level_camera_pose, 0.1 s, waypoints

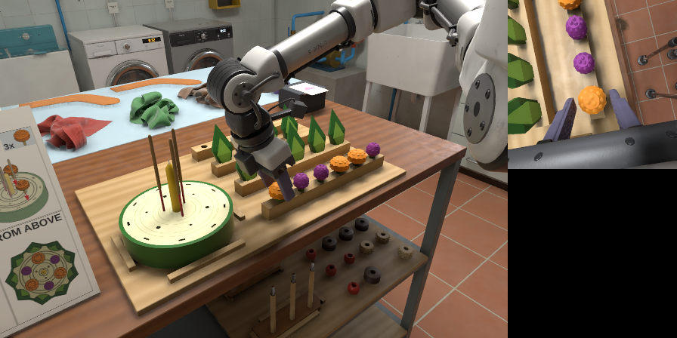R 34 361 565, 31 93 22, 58 0 -82, 51. Base. Camera 1273, -2 50 87, 100 3 0
R508590391531593522558500418051 B500500500

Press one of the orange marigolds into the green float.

R509593392530593522557501418051 B499500500
